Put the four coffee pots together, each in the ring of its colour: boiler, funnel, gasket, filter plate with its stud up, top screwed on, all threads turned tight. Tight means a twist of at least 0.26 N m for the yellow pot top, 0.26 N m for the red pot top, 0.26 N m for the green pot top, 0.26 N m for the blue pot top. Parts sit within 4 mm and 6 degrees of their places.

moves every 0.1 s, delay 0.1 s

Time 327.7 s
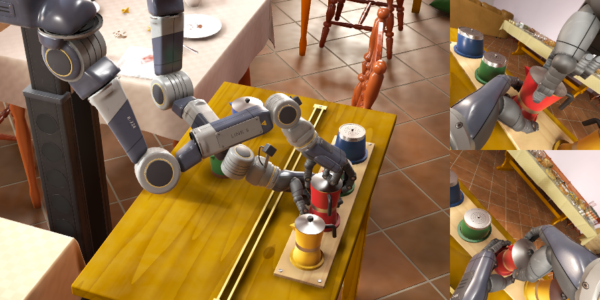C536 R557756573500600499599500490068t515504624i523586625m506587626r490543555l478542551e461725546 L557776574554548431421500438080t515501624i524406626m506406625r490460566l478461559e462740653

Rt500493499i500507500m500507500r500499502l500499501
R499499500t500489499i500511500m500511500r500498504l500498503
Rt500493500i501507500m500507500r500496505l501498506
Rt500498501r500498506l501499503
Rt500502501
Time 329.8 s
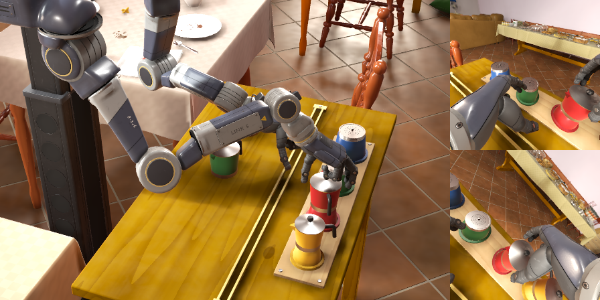C536 R557752573500600500599500490085t515497624i524597625m506598626r490540566l479539560e461724546 L548762610536575444412506452080t515501624i524406626m506406625r490460566l478461559e451740680

R478483519500485500500 L515494551521511508500
R469492526500477500500 L515495550521511509500
R467498528500475500500 L515495550522511509500
R466502528500474501500 L515495547522511509500
R466503529500473501500e486507497 L514496542522510509500
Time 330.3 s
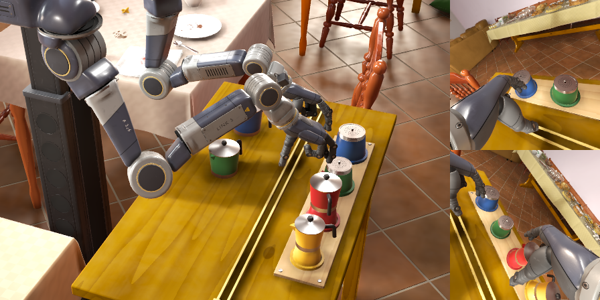C536 R543746585500600499597500524096t515491624i524603625m506602626r490540566l479539560e457727545 L555760638513595473404506473080t515501624i524406626m506406625r490460566l478461559e453741671

R467504529501474500500e488505497 L511497533520509508500
R467504528501474500500 L507498523515508506500
R466504529500474501500 L504499513510505503500e512497484
R466504529500474501500 L501499506505502501500e505498491
R466504529500474500500
